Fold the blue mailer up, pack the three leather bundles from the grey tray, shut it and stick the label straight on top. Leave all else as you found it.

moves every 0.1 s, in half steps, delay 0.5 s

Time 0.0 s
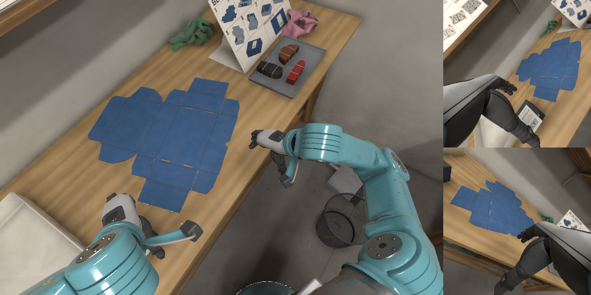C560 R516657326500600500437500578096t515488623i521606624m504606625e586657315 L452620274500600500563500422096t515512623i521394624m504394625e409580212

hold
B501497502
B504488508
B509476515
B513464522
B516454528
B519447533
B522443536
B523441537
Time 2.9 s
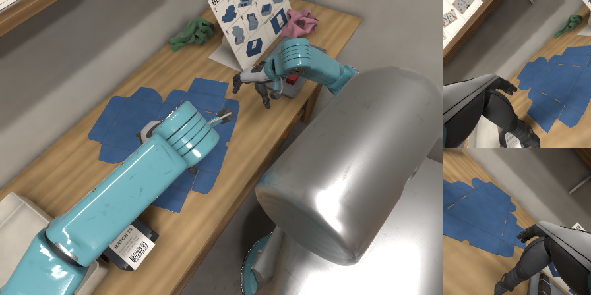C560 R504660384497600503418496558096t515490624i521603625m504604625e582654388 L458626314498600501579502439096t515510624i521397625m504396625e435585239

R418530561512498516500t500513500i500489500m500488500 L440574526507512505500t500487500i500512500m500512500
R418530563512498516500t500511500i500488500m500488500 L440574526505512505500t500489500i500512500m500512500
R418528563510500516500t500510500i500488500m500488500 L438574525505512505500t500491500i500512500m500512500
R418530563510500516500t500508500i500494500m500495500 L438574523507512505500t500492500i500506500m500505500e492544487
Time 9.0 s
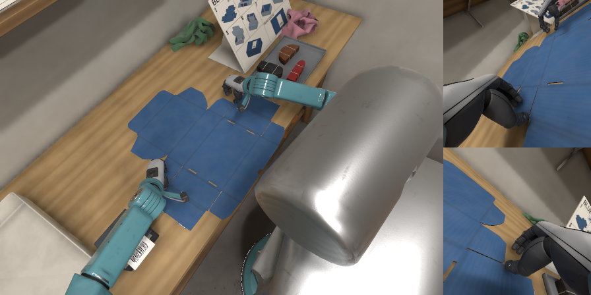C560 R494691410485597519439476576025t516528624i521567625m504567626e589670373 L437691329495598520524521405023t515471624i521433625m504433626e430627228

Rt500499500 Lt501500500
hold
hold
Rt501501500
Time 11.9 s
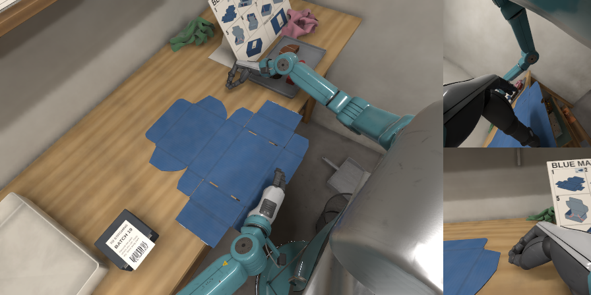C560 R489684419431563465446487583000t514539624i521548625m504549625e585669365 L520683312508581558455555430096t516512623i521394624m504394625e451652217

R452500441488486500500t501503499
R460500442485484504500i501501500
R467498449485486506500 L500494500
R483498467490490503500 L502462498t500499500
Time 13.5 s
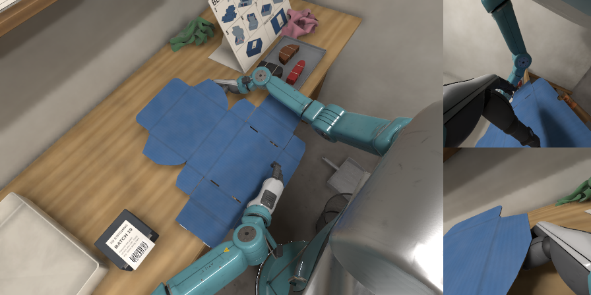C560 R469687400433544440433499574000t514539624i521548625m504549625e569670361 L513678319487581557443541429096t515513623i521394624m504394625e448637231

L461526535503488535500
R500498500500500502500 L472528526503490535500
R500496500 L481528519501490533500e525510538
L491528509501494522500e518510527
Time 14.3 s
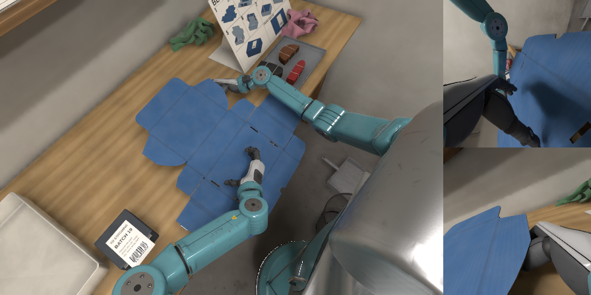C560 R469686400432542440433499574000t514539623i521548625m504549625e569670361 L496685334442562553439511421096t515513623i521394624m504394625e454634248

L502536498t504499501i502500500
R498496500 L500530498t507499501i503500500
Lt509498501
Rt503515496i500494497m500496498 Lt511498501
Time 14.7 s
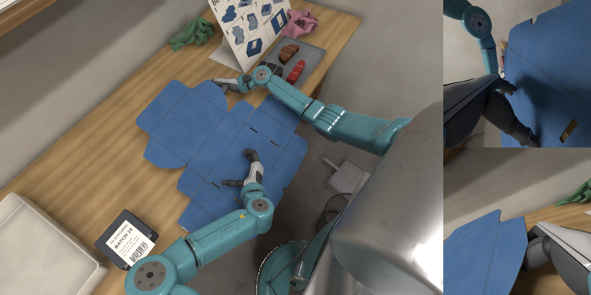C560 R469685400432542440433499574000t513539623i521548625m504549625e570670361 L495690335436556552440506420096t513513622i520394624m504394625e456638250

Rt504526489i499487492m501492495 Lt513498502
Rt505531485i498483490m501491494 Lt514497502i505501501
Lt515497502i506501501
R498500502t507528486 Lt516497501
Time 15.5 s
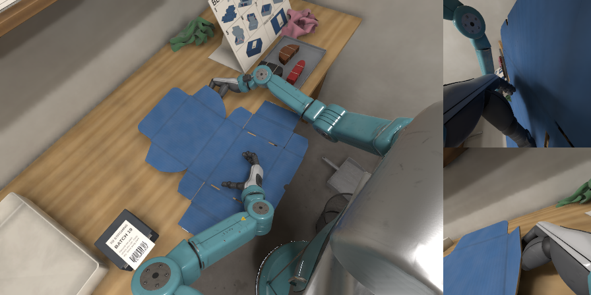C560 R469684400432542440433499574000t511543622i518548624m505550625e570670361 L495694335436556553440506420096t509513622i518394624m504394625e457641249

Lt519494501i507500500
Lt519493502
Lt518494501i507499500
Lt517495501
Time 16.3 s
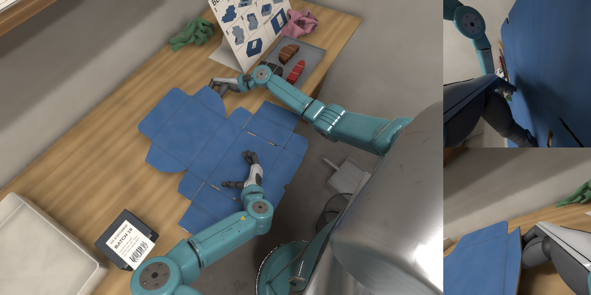C560 R469684400432542440433499574000t513546622i521548625m505551625e569670361 L494693335436555553440506421096t512514622i521395624m504394625e457640249

R494498447499498506500 Lt511496501
R505468448510492499500 Lt510496501i507501500
R520438458519486493500 Lt509495501
R534426460524482489500 Lt508494502
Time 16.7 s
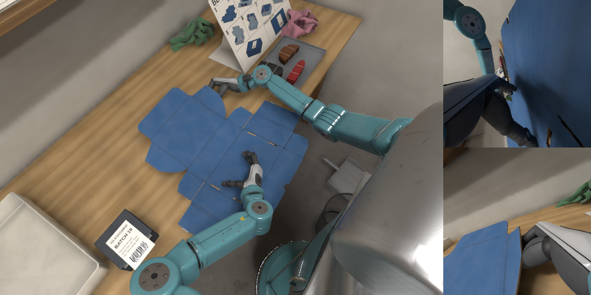C560 R469684400432541440433499575000t513546622i521548625m505551625e570670361 L494693335436555553440506421096t512513622i521394624m504394625e456640249

R542426458520480489500 Lt508494502i508500500
R549432455518478488500
R554440451518474488500 Li509500500
R558452446518472488500
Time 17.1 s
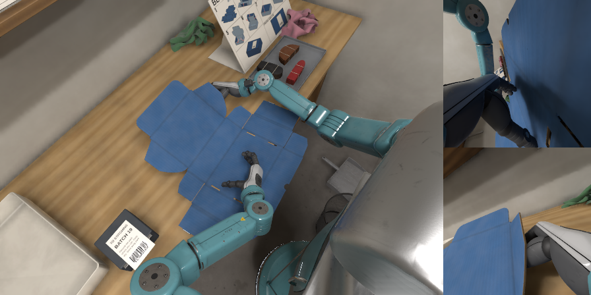C560 R471678391435545439430494571000t512547622i521548625m505551625e575673360 L494693335436555553440507420096t511514621i520395624m504394625e457641249

R563464442518472490500t506524487
R565478441518474490500t505517492i498487494m500492496 Li509501500
R565494443517476492500t503509496i500493497m499495498 Li509503501
R567518445515478494500t502501498i500498499m499498499 Li509506502
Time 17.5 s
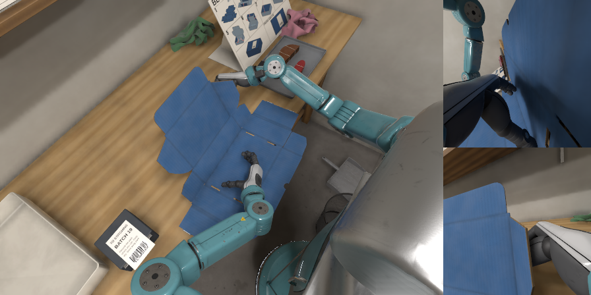C560 R482665382449558437419491558000t512547622i521548625m505551625e584669366 L494693335436555553441507420096t510514621i520394624m504394625e457641249

R564538449510478497500t501497500i500501500m500499500
R555550457508480497500t501497500 Li508508502
R540554471508482499500 Li508510503
R522552485508486499500 Li508512503
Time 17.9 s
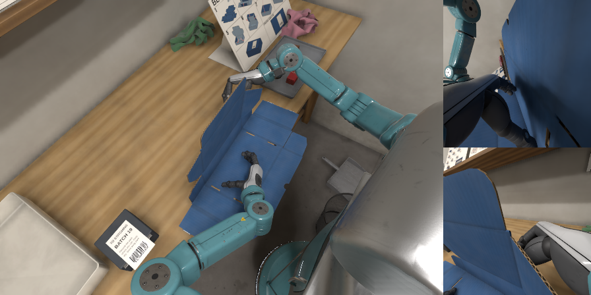C560 R496660370464569437409489540000t513546622i522549625m504551625e594666368 L494693335436555553441507420096t510514621i520394623m504394625e457641249

R509548493506488499500i500499500 Li508514504
R500542498506490499500t501501500i500498500
R495524505t502513495i499491496m500495497 Li507514503
R481484519494508499500t503517492i497485493m501491496
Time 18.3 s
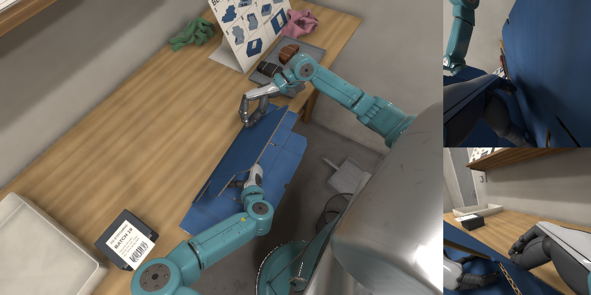C560 R508669361474574438404488526000t513543622i522550625m503551626e605668364 L494693335436555553441508420096t510514621i521395624m504394625e457641249

R467454534488520500500t502512495i498489495m501493497
R453454544486524500500t503505499i499494498m501495499
R447474547486524502500i500497498m501497498
R451492545488520502500t503506499i497497499
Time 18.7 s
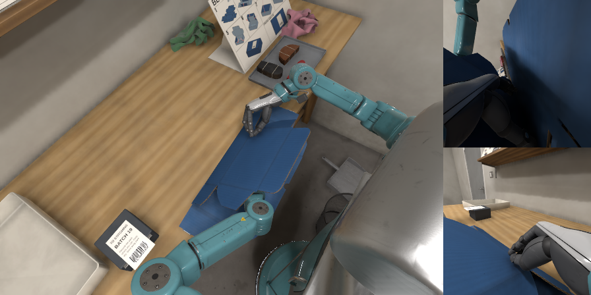C560 R509677360478577440403487519000t513544622i523549625m503551625e606670362 L495693335436555554440508420096t511514621i521397625m504394625e457641249

R462502539490518503500t503508498i497495498m501497498
R471506530491516505500t503509497i498493497m501495497
R476510527491516505500t502504499i499495498m500497499
R476512527491516505500t502498500i500500499m500499499
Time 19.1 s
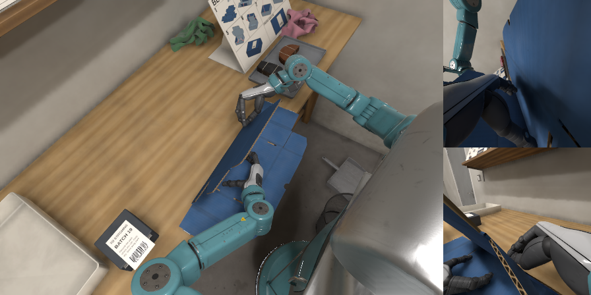C560 R500669368469571437407490534000t513545622i523547625m504550626e598668366 L495693335436555554440509420096t511514621i521398625m504394625e457641249

R479512535491514505500i501500500m499499499
R490514555491514505500t502498500
R503514577492512503500
R515510589493510503500
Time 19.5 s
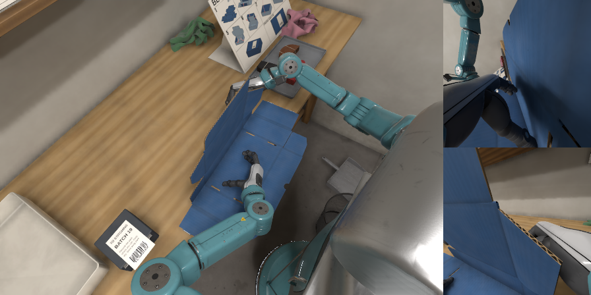C560 R493669375460565436412490546000t513546622i522549625m504551626e593669365 L495693335436555554440509420096t511514621i521398625m504394625e457641249

R523506592495508503500t501499500 Li508513503
R531502593498508502500
R531502581498506502500
R519502547498504502500m501499500
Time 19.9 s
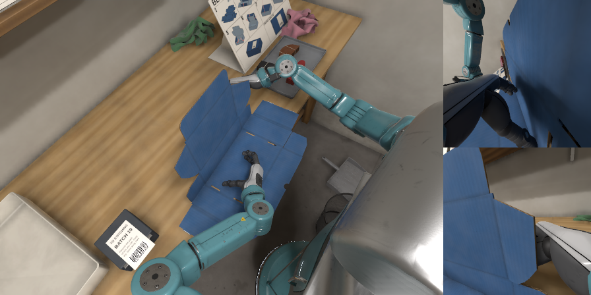C560 R490672386452560436417491555000t513544622i523550625m503551625e590669365 L495693335436555554440508420096t511513621i521398625m504394625e457641249

hold
hold
Li507512502
hold
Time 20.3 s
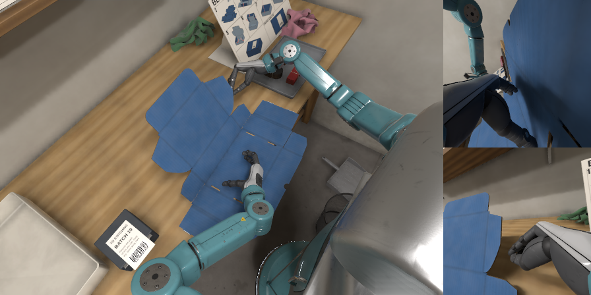C560 R496672404447557437420491559000t513544622i523550625m503551625e587664369 L495693335436555554440509420096t511513621i521398625m504394625e457641249

hold
hold
R498502502
Rm500498499 Li507513503
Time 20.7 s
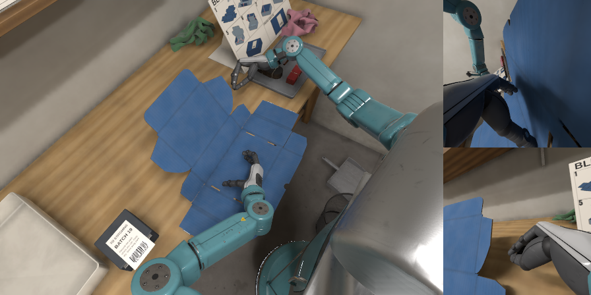C560 R497672406447556437420491560000t513543622i523550625m504551626e587664370 L495693335436555554440509420096t511513621i521398625m504394625e457641249

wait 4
Li506512502
hold
hold
hold
Li506513503
hold
hold
R500502502 Li506512503
hold
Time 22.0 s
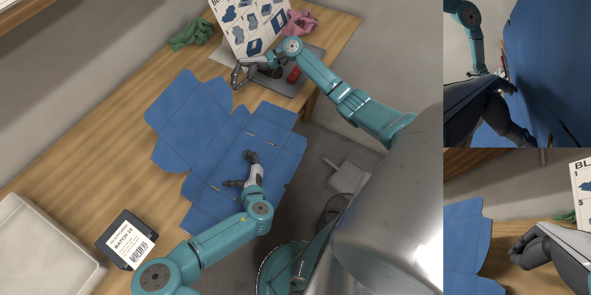C560 R497672406447556437420491560000t513543622i523550625m504550626e587664370 L495693335436555554440509420096t511513621i521398625m504394625e457641249

Li506512502
hold
hold
hold
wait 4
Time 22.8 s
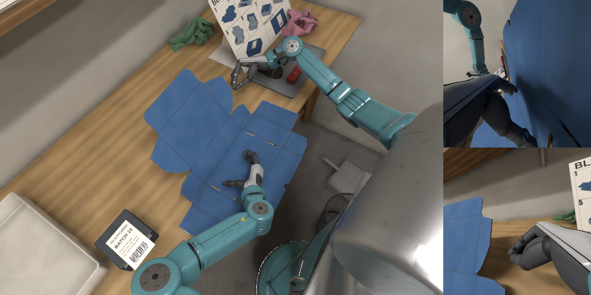C560 R497672406447556437420491560000t513543622i523550625m504550626e587664370 L495693335436555554440509420096t511513621i521398625m504394625e457641249

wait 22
Rt501499500
hold
hold
hold
hold
hold
R467512479 Li505512503
R434520456498500502500
R421516442496500501500
R432506438
R454496429500498500500 Li506512502
R475488424502496498500
R502478428507492497500
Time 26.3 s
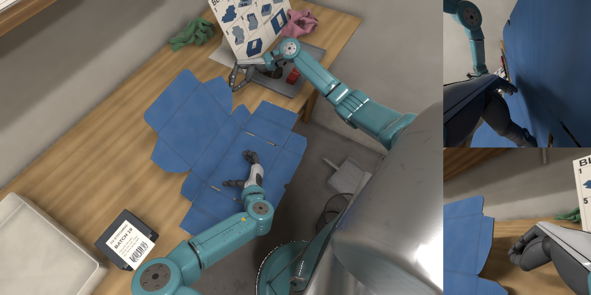C560 R490674402446556436420491560000t513543622i523550625m504550625e584666368 L495693335436555554440508420096t511513621i521399625m504394625e457641249

R527472437511486495500
R541476451513480494500t501500501
R541484466511480494500
R520498487505490497500
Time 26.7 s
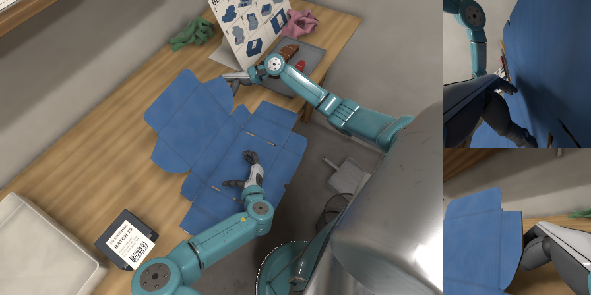C560 R480674387448556435419492559000t513543622i523550625m504550625e581670364 L495693335436555554440508420096t511513621i521399625m504394625e457641249

R495508505498502500500t501500500
R482514514493508503500 Li507512503
R482512514493510503500
R484514512493508503500
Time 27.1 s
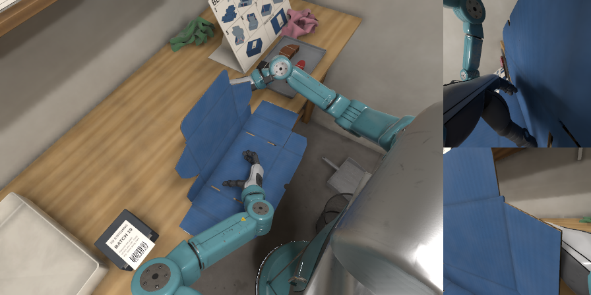C560 R488669376457563435413491548000t513543622i523550625m504550625e589669365 L495693335436555554440508420096t511513621i521399625m504394625e457641249

R486512512495508503500
R486512510496506501500
R489512508496506501500
R489512508495508503500
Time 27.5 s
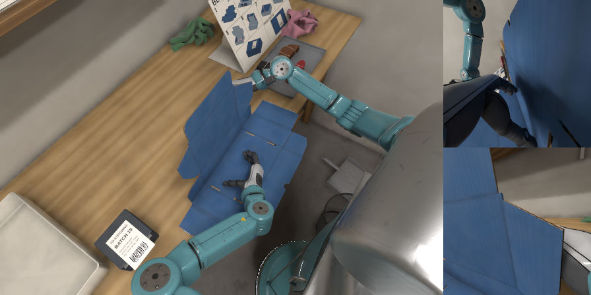C560 R486671378454561435415491551000t513543622i523550625m504550625e588670364 L495693335436555554440508420096t511513621i521399625m504394625e457641249

R492514511495508503500
R495516523496506501500
R498518542496506501500
R506512555 Li507511502
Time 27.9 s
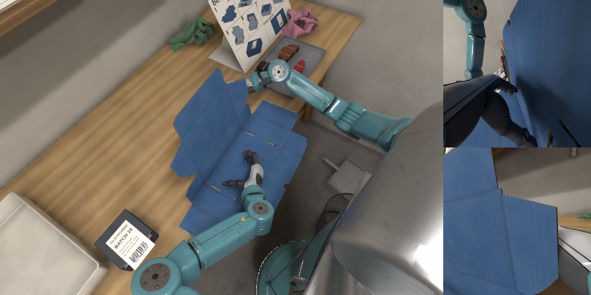C560 R483673379451558435417492555000t513543622i523550625m504550625e586672363 L495693335436555554440508420096t511513621i521399626m504394625e457641249

R513504561
R525500568
R534498574
R540496574 Li507512502
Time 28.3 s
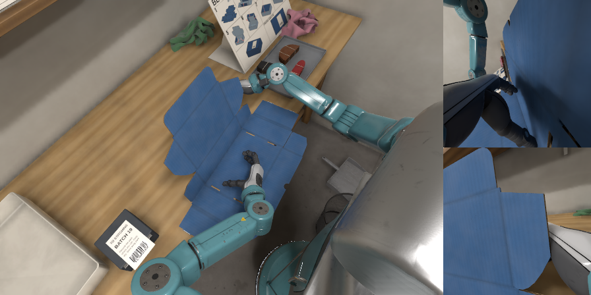C560 R482676384446555436420492560000t513543622i523550625m504550625e585672362 L495693335436555554440508420096t511513621i521399626m504394625e457641249

R541496567
R528498542
Ri499499500 Li507513503
hold
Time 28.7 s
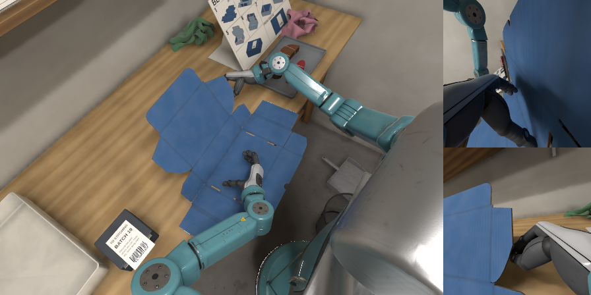C560 R487676398446554436421492560000t513543622i523550625m504550625e583668366 L495693335436555554440508420096t511513621i521399625m504394625e457641249

hold
Li507512502
hold
hold
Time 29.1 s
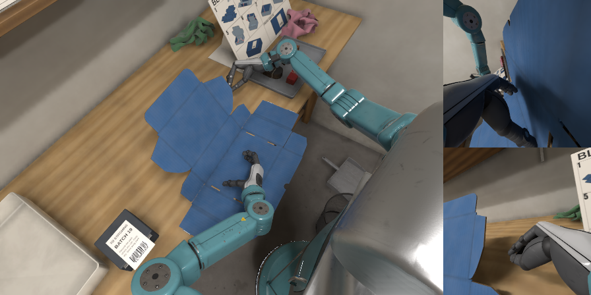C560 R493675407446554436421492560000t513543622i523550626m504550625e582664370 L495693335436555554440508420096t511513621i521399625m504394625e457641249

hold
hold
hold
Li507513503
hold
Li507512503
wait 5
Li508511502
